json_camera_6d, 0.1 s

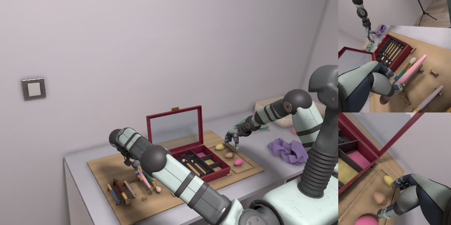R 307 162 1390, -8 89 44, -37 -44 82, 72, tips 13 -3 105, 18 81 105, 3 81 105, -10 83 102. L -115 242 1148, -11 89 44, -84 15 -51, 4, tips 13 -27 105, 14 -49 106, 5 -38 53, -8 -35 48. Base. Camera 1670, 8 -89 -45
{"right": {"position": [0.307, 0.162, 1.390], "rotation": [-0.925, 0.103, -0.366, -0.373, -0.440, 0.817], "gripper": 0.072, "thumb": [0.013, -0.003, 0.105], "index": [0.018, 0.081, 0.105], "middle": [0.003, 0.081, 0.105], "ring": [-0.010, 0.083, 0.102]}, "left": {"position": [-0.115, 0.242, 1.148], "rotation": [0.523, 0.431, -0.735, -0.845, 0.148, -0.515], "gripper": 0.004, "thumb": [0.013, -0.027, 0.105], "index": [0.014, -0.049, 0.106], "middle": [0.005, -0.038, 0.053], "ring": [-0.008, -0.035, 0.048]}, "base": [0.000, 0.000, 0.000]}

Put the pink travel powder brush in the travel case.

{"right": {"position": [0.307, 0.163, 1.390], "rotation": [-0.925, 0.103, -0.367, -0.373, -0.439, 0.817], "gripper": 0.072, "thumb": [0.013, -0.003, 0.104], "index": [0.018, 0.082, 0.105], "middle": [0.003, 0.081, 0.105], "ring": [-0.010, 0.082, 0.102]}, "left": {"position": [-0.076, 0.231, 1.169], "rotation": [0.526, 0.452, -0.721, -0.828, 0.076, -0.556], "gripper": 0.000, "thumb": [0.014, -0.037, 0.102], "index": [0.015, -0.041, 0.103], "middle": [0.005, -0.038, 0.053], "ring": [-0.008, -0.035, 0.048]}, "base": [0.000, 0.000, 0.000]}
